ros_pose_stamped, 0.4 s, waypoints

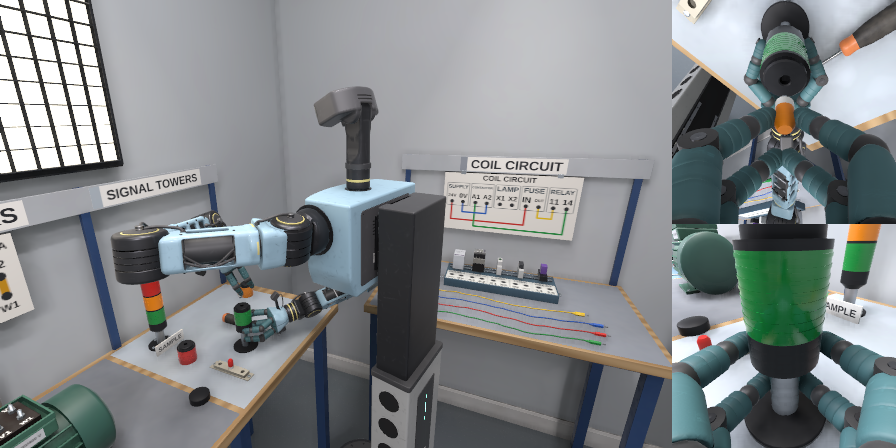R 356 172 53, 42 90 -13, 91 -42 0, 42, tips 19 -28 130, 19 30 130, -19 17 131, -19 -16 131. L 351 162 201, -17 -33 -93, 89 -45 0, 10, tips 19 13 130, 19 -12 130, -19 -7 130, -19 4 130. Base. Camera -428 721 674, 58 -76 -29, -80 -61 -2
right_pose: {position: {x: 0.3564, y: 0.1721, z: 0.0525}, orientation: {x: -0.633, y: -0.403, z: -0.558, w: 0.355}}
right_gripper: {position: 0.0419}
right_thumb: {thumb_x: 0.0187, thumb_y: -0.0284, thumb_z: 0.1304}
right_index: {index_x: 0.0186, index_y: 0.0297, index_z: 0.1298}
right_middle: {middle_x: -0.0186, middle_y: 0.0173, middle_z: 0.1307}
right_ring: {ring_x: -0.0186, ring_y: -0.0163, ring_z: 0.1313}
left_pose: {position: {x: 0.3510, y: 0.1620, z: 0.2012}, orientation: {x: 0.837, y: 0.514, z: -0.162, w: 0.098}}
left_gripper: {position: 0.0096}
left_thumb: {thumb_x: 0.0187, thumb_y: 0.0133, thumb_z: 0.1304}
left_index: {index_x: 0.0186, index_y: -0.0125, index_z: 0.1303}
left_middle: {middle_x: -0.0186, middle_y: -0.0068, middle_z: 0.1302}
left_ring: {ring_x: -0.0186, ring_y: 0.0041, ring_z: 0.1303}
base: {forward: 0.0000, left: 0.0000, turn_left: 0.000}

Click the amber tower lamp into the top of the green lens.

right_pose: {position: {x: 0.3561, y: 0.1719, z: 0.0525}, orientation: {x: -0.632, y: -0.402, z: -0.559, w: 0.356}}
right_gripper: {position: 0.0271}
right_thumb: {thumb_x: 0.0187, thumb_y: 0.0026, thumb_z: 0.1180}
right_index: {index_x: 0.0196, index_y: -0.0174, index_z: 0.1018}
right_middle: {middle_x: -0.0176, middle_y: -0.0257, middle_z: 0.1017}
right_ring: {ring_x: -0.0176, ring_y: 0.0266, ring_z: 0.1003}
left_pose: {position: {x: 0.3510, y: 0.1616, z: 0.1899}, orientation: {x: 0.837, y: 0.514, z: -0.162, w: 0.100}}
left_gripper: {position: 0.0000}
left_thumb: {thumb_x: 0.0187, thumb_y: 0.0044, thumb_z: 0.1269}
left_index: {index_x: 0.0186, index_y: 0.0022, index_z: 0.1242}
left_middle: {middle_x: -0.0186, middle_y: 0.0075, middle_z: 0.1228}
left_ring: {ring_x: -0.0186, ring_y: -0.0109, ring_z: 0.1221}
base: {forward: -0.0001, left: 0.0000, turn_left: 0.000}
